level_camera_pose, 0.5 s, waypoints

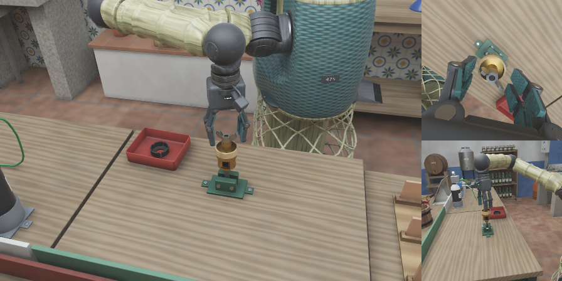R 14 566 748, 0 100 0, -99 0 -15, 62. Camera 754, -3 62 79, 100 4 0
R503641437500600500401500485062

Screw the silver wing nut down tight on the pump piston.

R503641437500600501425500433023
